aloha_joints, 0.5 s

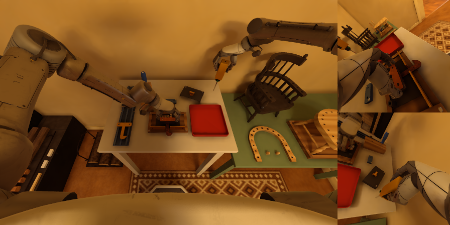R joints 81 63 -87 81 122 -45 -45, 739 -291 223, 3 -2 -100, 43 90 0, 36, tips 14 23 134, 24 75 135, 7 75 135, -12 75 132. L joints 84 38 -125 97 -3 7 77, 526 6 49, 0 -2 -100, 1 100 -2, 84, tips 11 -1 134, 25 -101 135, 7 -101 135, -11 -45 63. Torso joints 846. Base. Head 0 55. Camera 131 -1 683, 57 0 -82, 0 -100 0
[1.472, 0.655, -2.189, 1.692, -0.060, 0.114, 1.338, 0.81, 0.011, -0.001, 0.134, 0.025, -0.101, 0.135, 0.007, -0.101, 0.135, -0.011, -0.045, 0.063, 1.414, 1.094, -1.519, 1.410, 2.137, -0.779, -0.777, 0.35, 0.014, 0.023, 0.134, 0.024, 0.075, 0.135, 0.007, 0.075, 0.135, -0.012, 0.075, 0.132, 0.846, 0.000, 0.000, 0.000, 0.000, 0.959]

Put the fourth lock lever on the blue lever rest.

[1.483, 0.845, -2.213, 1.745, -0.096, 0.220, 1.268, 0.67, 0.011, -0.011, 0.135, 0.025, -0.097, 0.136, 0.007, -0.097, 0.135, -0.011, -0.046, 0.061, 1.416, 1.095, -1.520, 1.413, 2.136, -0.778, -0.775, 0.20, 0.018, 0.063, 0.119, 0.022, 0.053, 0.128, 0.007, 0.063, 0.131, -0.011, 0.068, 0.130, 0.846, 0.000, 0.000, 0.000, 0.000, 0.958]
